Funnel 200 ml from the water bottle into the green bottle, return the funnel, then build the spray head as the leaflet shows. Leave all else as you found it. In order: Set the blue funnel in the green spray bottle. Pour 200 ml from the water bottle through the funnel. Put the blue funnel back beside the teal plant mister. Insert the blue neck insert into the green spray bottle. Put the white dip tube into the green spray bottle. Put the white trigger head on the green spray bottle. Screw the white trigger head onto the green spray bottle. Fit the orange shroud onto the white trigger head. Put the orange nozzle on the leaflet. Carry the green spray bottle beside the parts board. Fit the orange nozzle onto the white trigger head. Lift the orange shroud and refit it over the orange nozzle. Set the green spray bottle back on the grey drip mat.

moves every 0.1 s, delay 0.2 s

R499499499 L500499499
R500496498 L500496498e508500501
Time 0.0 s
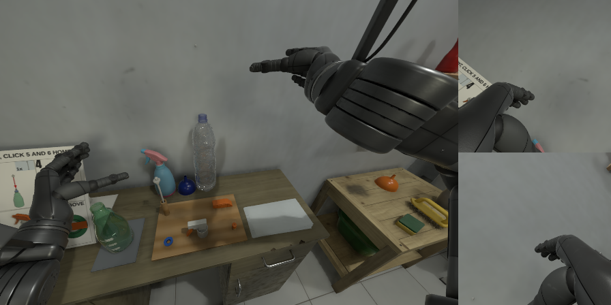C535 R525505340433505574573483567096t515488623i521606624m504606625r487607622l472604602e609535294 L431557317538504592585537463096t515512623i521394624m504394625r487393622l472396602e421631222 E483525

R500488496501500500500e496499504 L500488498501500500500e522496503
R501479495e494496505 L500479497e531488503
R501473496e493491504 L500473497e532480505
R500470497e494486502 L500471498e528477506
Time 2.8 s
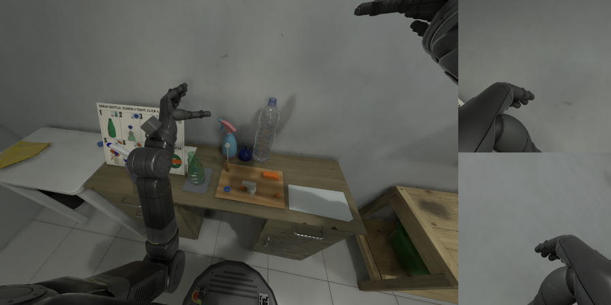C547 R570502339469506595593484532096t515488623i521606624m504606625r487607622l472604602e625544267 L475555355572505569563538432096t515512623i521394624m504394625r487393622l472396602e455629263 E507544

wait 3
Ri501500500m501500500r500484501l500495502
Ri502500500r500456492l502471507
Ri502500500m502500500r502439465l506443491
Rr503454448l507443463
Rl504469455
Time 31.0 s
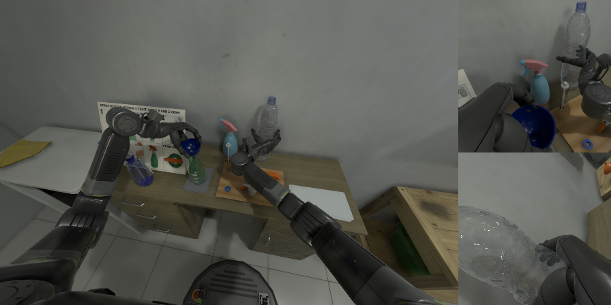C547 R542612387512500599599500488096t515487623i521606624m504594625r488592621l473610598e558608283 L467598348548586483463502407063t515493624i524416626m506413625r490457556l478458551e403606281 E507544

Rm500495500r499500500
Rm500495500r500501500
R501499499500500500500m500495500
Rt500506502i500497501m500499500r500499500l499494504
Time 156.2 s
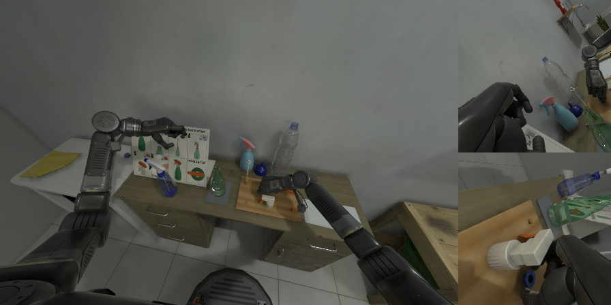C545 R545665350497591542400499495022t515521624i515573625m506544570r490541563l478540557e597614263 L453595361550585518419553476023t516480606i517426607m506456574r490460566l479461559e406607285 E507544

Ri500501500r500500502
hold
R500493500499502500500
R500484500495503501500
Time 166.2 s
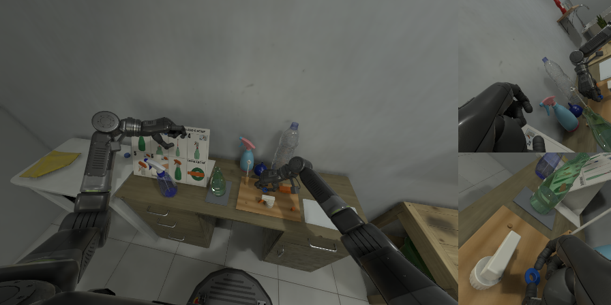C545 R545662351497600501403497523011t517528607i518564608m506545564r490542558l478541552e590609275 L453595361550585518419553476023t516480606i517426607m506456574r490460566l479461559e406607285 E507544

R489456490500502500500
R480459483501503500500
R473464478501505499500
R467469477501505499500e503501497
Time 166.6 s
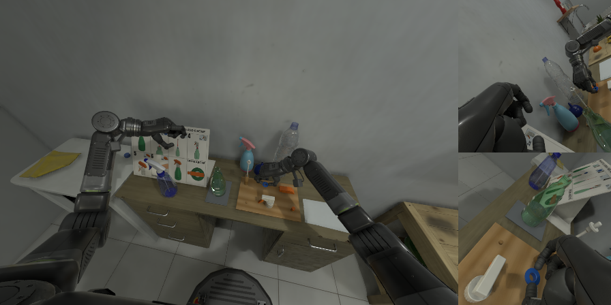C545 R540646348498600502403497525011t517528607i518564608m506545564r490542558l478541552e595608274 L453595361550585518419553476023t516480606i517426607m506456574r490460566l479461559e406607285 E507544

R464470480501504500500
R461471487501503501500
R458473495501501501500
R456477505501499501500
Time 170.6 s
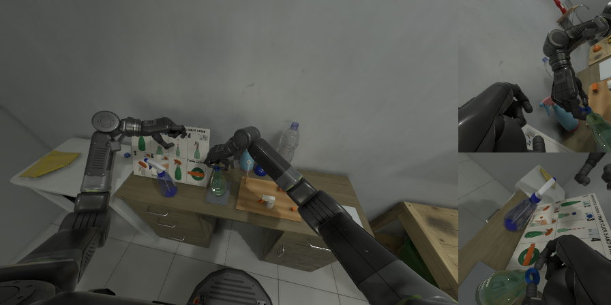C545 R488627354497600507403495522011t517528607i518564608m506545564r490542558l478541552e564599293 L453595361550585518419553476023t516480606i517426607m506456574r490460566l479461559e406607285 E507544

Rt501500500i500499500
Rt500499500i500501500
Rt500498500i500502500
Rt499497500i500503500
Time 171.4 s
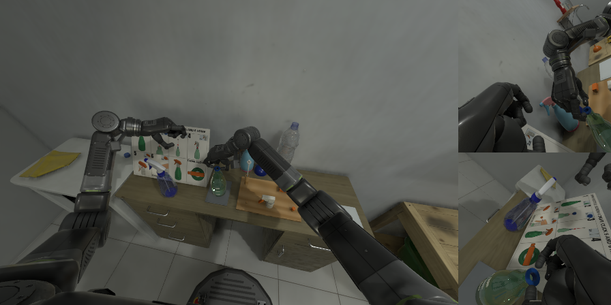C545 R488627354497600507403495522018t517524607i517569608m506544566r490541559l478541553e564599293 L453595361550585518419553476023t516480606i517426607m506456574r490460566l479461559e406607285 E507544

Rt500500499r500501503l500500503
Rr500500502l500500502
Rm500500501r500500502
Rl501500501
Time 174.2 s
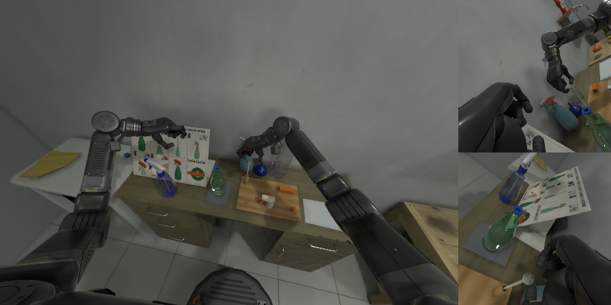C545 R523625364498600501405498531017t517524606i517569607m506544574r490540565l479539559e580596291 L453595361550585518419553476023t516480606i517426607m506456574r490460566l479461559e406607285 E507544

R501503498
R501500499
hold
hold
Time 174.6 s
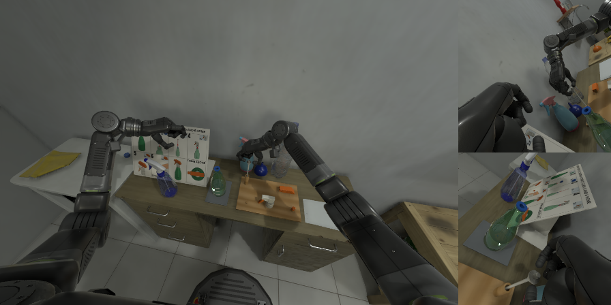C545 R523628364498600501405498531017t517524607i517569608m506544574r490540566l478539560e580597291 L453595361550585518419553476023t516480606i517426607m506456574r490460566l479461559e406607285 E507544

hold
Rt501505500i501495500
hold
Ri501495500
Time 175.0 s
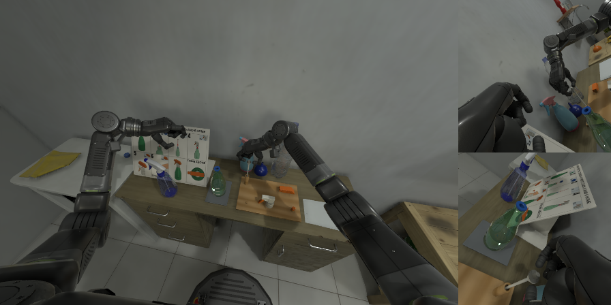C545 R523628364498600501405498531015t517525607i517568608m506544574r490540566l478539560e580597291 L453595361550585518419553476023t516480606i517426607m506456574r490460566l479461559e406607285 E507544

Ri500495500
Rt500501500i500495500
Rt500502500i500495500
Rt500500499i500499499
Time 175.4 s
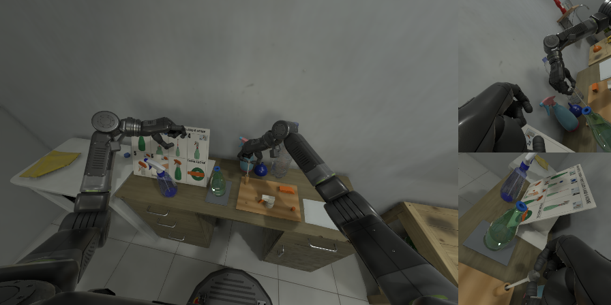C545 R523628364498600501405498531008t518530607i518561608m506544574r490540566l478539560e580597291 L453595361550585518419553476023t516480606i517426607m506456574r490460566l479461559e406607285 E507544

Rt500502498i500498498m500500499r500500499l501500499
Ri501497498m500500497r500500497l501500497
Rt500503499i500496499
Ri501496499m500500497r500500497l501500497
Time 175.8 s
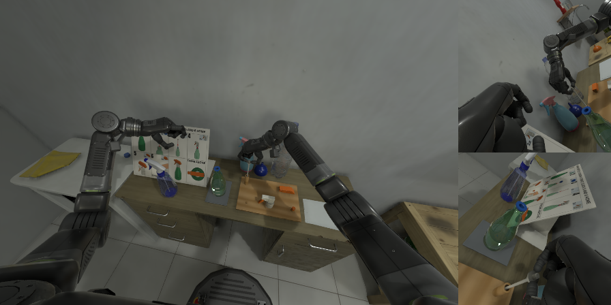C545 R523628364498600501405498531007t518530606i518560608m506544573r490540565l479539558e580597291 L453595361550585518419553476023t516480606i517426607m506456574r490460566l479461559e406607285 E507544

Rm500500497r500500497l500500498
Rm500500497l500500498
Rm500500497r500501497l500501498
hold
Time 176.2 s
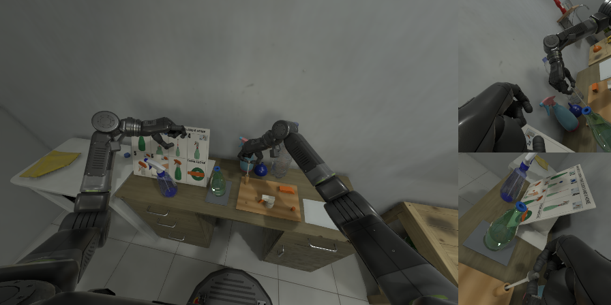C545 R523628364498600501405498531006t518531607i518561608m506544569r490540561l479539555e580596291 L453595361550585518419553476023t516480606i517426607m506456574r490460566l479461559e406607285 E507544

Rm500500497l500501499
hold
Rr500501499l500501499
hold
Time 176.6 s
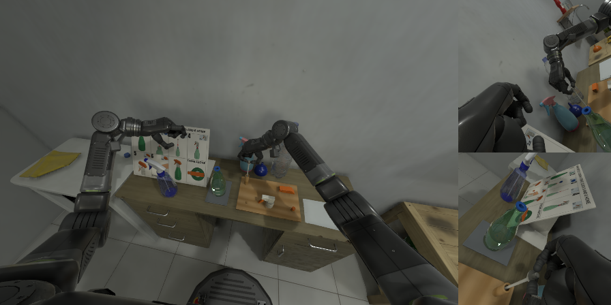C545 R523628364498600501405498531006t518531607i518561608m506544565r490541559l478541554e580596291 L453595361550585518419553476023t516480606i517426607m506456574r490460566l479461559e406607285 E507544

hold
R500497499
R501493499
R501488499
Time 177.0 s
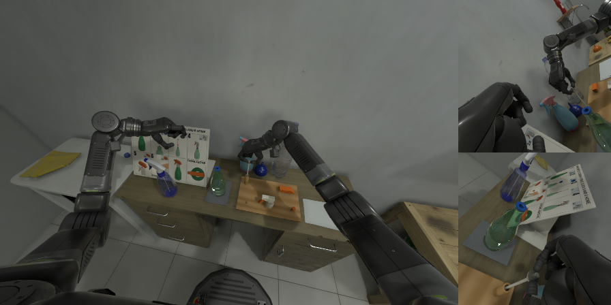C545 R523628364498600501405498531006t518531607i518561608m506544565r490542559l478541553e580596291 L453595361550585518419553476023t516480606i517426607m506456574r490460566l479461559e406607285 E507544

R501485499
R500484498
R501485499
R501490499
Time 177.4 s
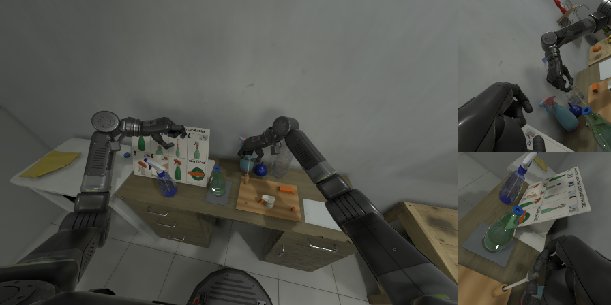C545 R523623364498600501405498531006t518531607i518561608m506544565r490542559l478541553e580595292 L453595361550585518419553476023t516480606i517426607m506456574r490460566l479461559e406607285 E507544

hold
hold
hold
R501495499
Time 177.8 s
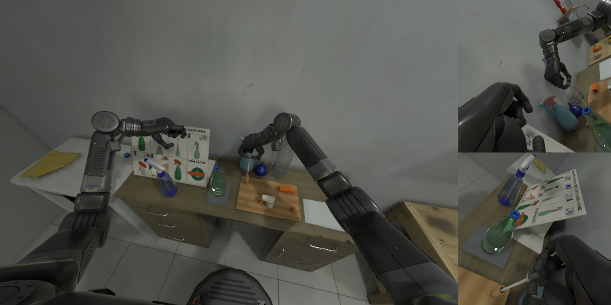C545 R523620364498600501405498531006t518531607i518561608m506544565r490542559l478541553e580594292 L453595361550585518419553476023t516480606i517426607m506456574r490460566l479461559e406607285 E507544

R501491499
R501489499
R501489499
R501490499
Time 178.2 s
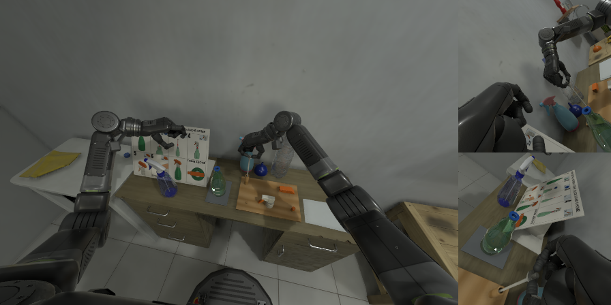C545 R523618364498600501405498531006t518531607i518561608m506544565r490542559l478541553e581593293 L453595361550585518419553476023t516480606i517426607m506456574r490460566l479461559e406607285 E507544

R501491499
hold
R501497499
hold
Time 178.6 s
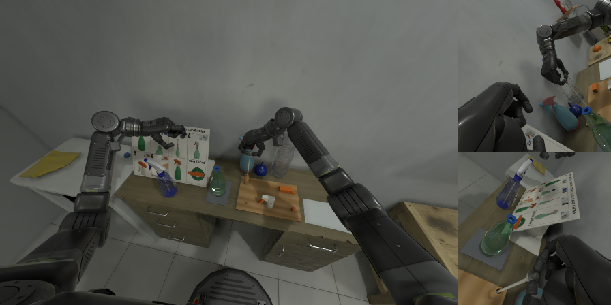C545 R523615364498600501405498531006t518531607i518561608m506544565r490542559l478541553e581592294 L453595361550585518419553476023t516480606i517426607m506456574r490460566l479461559e406607285 E507544

hold
R501487498
R501474498
R499462498
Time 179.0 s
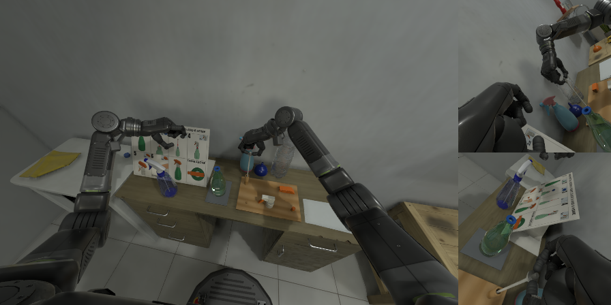C545 R523614364498600501405498531006t518531607i518561608m506544565r490542559l478541553e581591294 L453595361550585518419553476023t516480606i517426607m506456574r490460566l479461559e406607285 E507544

R496458497
R487458495
R477463493
R468469490
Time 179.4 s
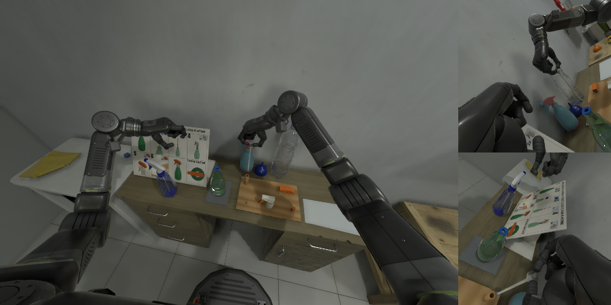C545 R522600363498600501405498531006t518531607i518561608m506544565r490542559l478541553e580586297 L453595361550585518419553476023t516480606i517426607m506456574r490460566l479461559e406607285 E507544

R464475488
R462478488
R462478488500500501500
R464478489501500501500
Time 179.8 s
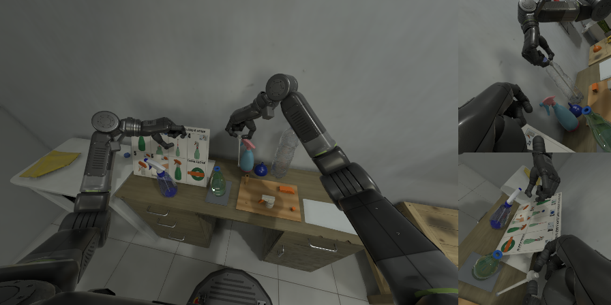C545 R506587359498600501405498531006t518531607i518561608m506544565r490542559l478541553e572579302 L453595361550585518419553476023t516480606i517426607m506456574r490460566l479461559e406607285 E507544

R467481489
R471486491
R476492492
R486501495
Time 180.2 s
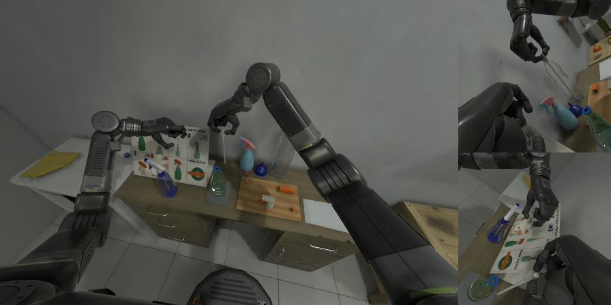C545 R492580355498600502405497531006t518531607i518561608m506544565r490542559l478541553e563574304 L453595361550585518419553476023t516480606i517426607m506456574r490460566l479461559e406607285 E507544

R494506497
R499506498500500501500
hold
hold
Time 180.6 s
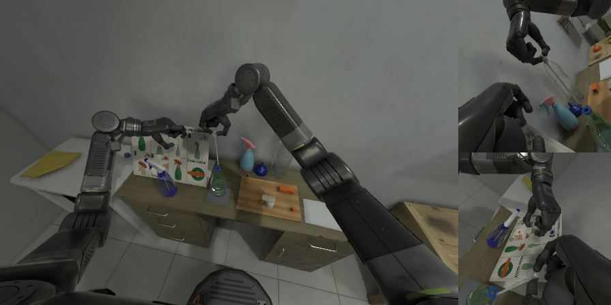C545 R488581354497600502405497531006t518531607i518561608m506544565r490542559l478541553e561575304 L453595361550585518419553476023t516480606i517426607m506456574r490460566l479461559e406607285 E507544

hold
R499500496
R498501493
R499502494
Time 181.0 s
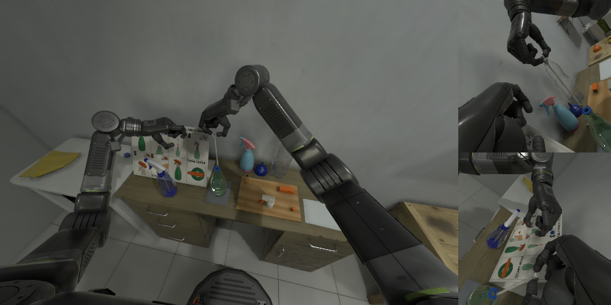C545 R488582354497600502405497531006t518531607i518561608m506544565r490542559l478541553e561576304 L453595361550585518419553476023t516480606i517426607m506456574r490460566l479461559e406607285 E507544

R501502497
R501502499
R501501499
hold
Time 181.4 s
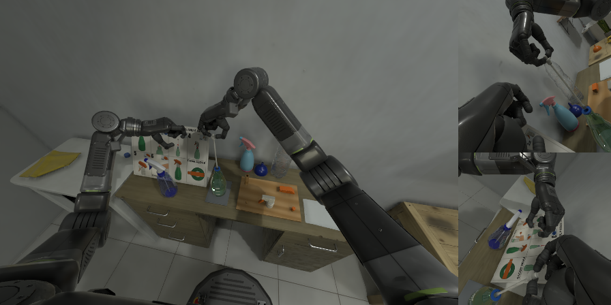C545 R487583353497600502405497531006t518531607i518561608m506544565r490542559l478541553e561577304 L453595361550585518419553476023t516480606i517426607m506456574r490460566l479461559e406607285 E507544

hold
R501499499t501501499
hold
hold
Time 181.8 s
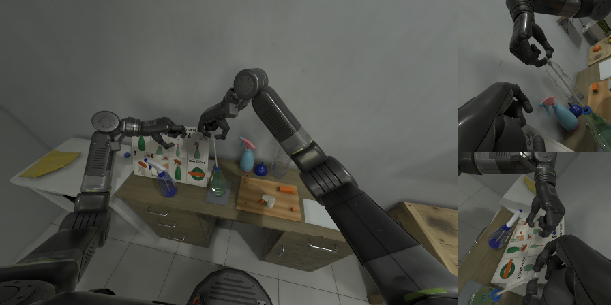C545 R487583353497600502405497531006t518531607i518560608m506544565r490542559l478541553e561577304 L453595361550585518419553476023t516480606i517426607m506456574r490460566l479461559e406607285 E507544

R501500499
R501502499
R501504499
R501504499
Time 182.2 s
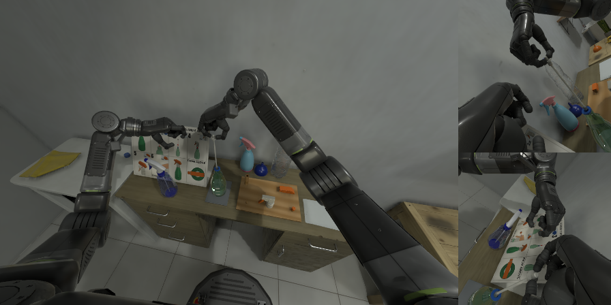C545 R487584353497600502405497531006t519531607i518560608m506544565r490542559l478541553e561577304 L453595361550585518419553476023t516480606i517426607m506456574r490460566l479461559e406607285 E507544

R501504499
R501504499
R501505499
R501504499
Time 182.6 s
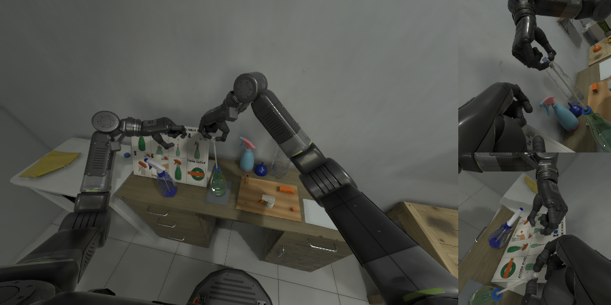C545 R487586353497600502405497531006t519531607i518560608m506544565r490542559l478541553e561579303 L453595361550585518419553476023t516480606i517426607m506456574r490460566l479461559e406607285 E507544

R501504499
R501504499
R501504498
hold
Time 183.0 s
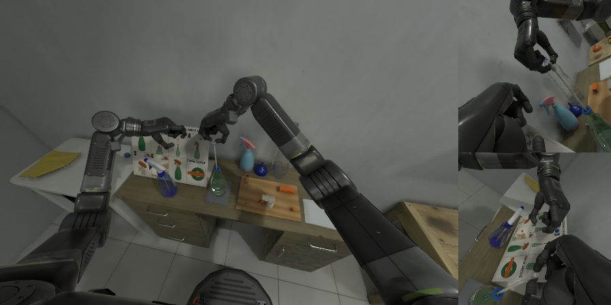C545 R487588353497600502405497531006t519531607i518560608m506544565r490542559l478541553e561580303 L453595361550585518419553476023t516480606i517426607m506456574r490460566l479461559e406607285 E507544

hold
hold
hold
hold
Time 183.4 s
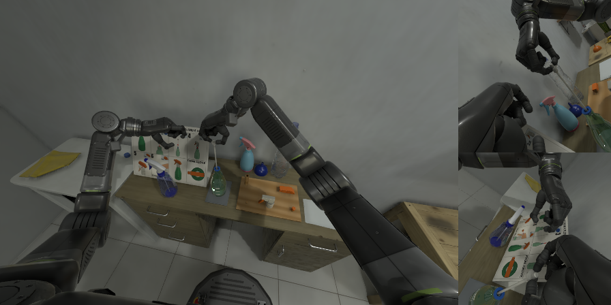C545 R487589353497600502405497531006t519531607i518560608m506544565r490542559l478541553e562581302 L453595361550585518419553476023t516480606i517426607m506456574r490460566l479461559e406607285 E507544

R502498499
hold
hold
hold
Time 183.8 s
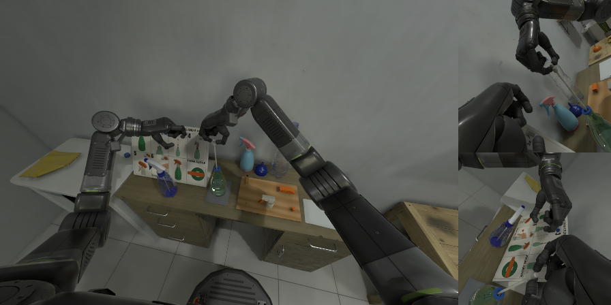C545 R488589353497600502405497531006t519531607i518560608m506544565r490542559l478541553e562581302 L453595361550585518419553476023t516480606i517426607m506456574r490460566l479461559e406607285 E507544

R501512499
R501527500
R502539501499500500500
R502543501
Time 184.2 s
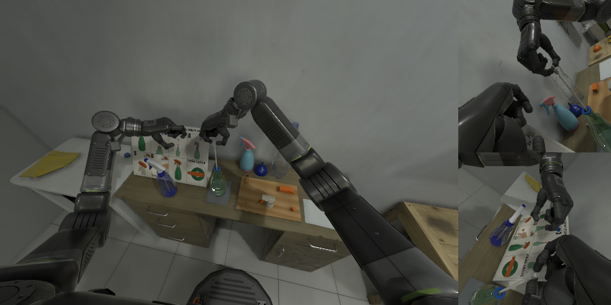C545 R488594353497600501405497531006t519531607i518560608m506544565r490542559l478541553e562583301 L453595361550585518419553476023t516480606i517426607m506456574r490460566l479461559e406607285 E507544

R501543501499500501500
R501541500
R501535499
R501528499
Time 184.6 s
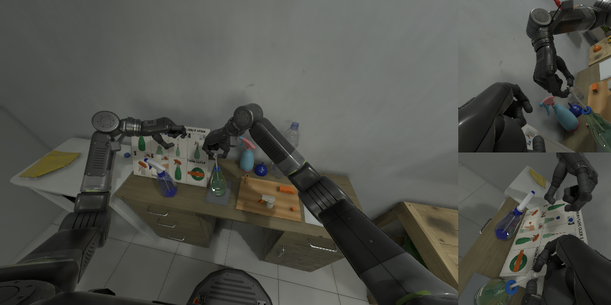C545 R488612354497600500405497531006t519531607i518560608m506544565r490542559l478541553e563592297 L453595361550585518419553476023t516480606i517426607m506456574r490460566l479461559e406607285 E507544

R501521499e502507496
R501515499
R501507499
hold
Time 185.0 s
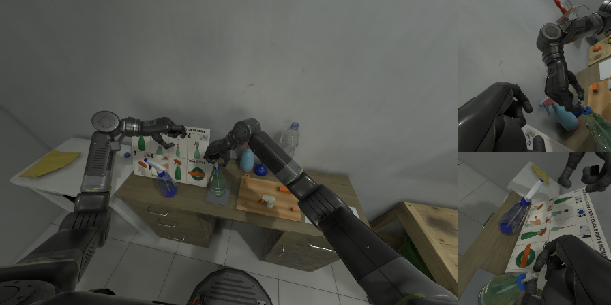C545 R488621354497600500405497531006t519531607i518560608m506544565r490542559l478541553e564596295 L453595361550585518419553476023t516480606i517426607m506456574r490460566l479461559e406607285 E507544

R501499499
hold
hold
R501500499
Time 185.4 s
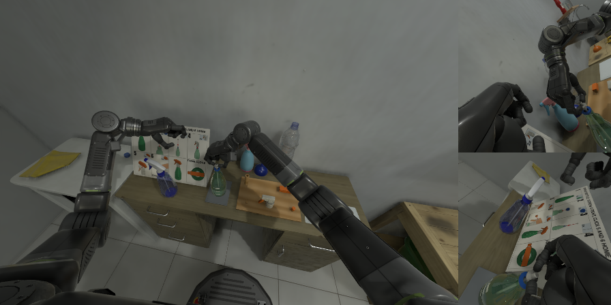C545 R488622354497600500405497531006t519531607i518560608m506544565r490542559l478541553e564596295 L453595361550585518419553476023t516480606i517426607m506456574r490460566l479461559e406607285 E507544

R501501499t499501499i501495497
R501503499
R501503499
R501504499
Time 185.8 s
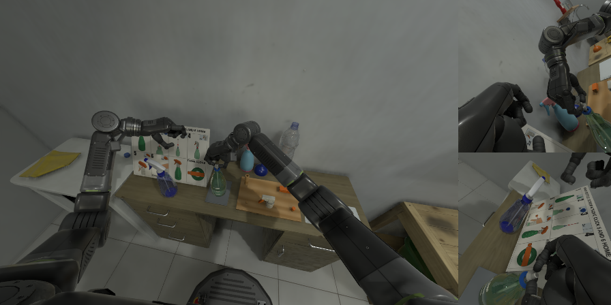C545 R488623354497600500405497531006t519531607i519560608m506544565r490542559l478541553e564596295 L453595361550585518419553476023t516480606i517426607m506456574r490460566l479461559e406607285 E507544

R501503499
R501503499
R501503499
R501503499
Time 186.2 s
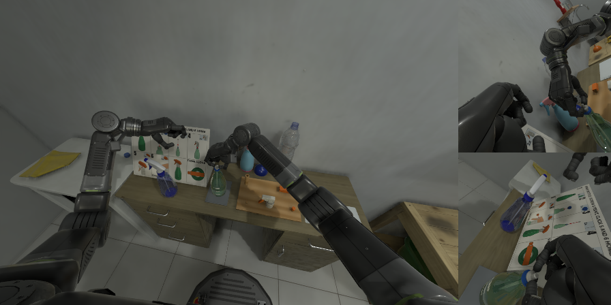C545 R488625354497600500405497531006t518531607i519560608m506544565r490542559l478541553e564597294 L453595361550585518419553476023t516480606i517426607m506456574r490460566l479461559e406607285 E507544

hold
hold
hold
Ri500498499
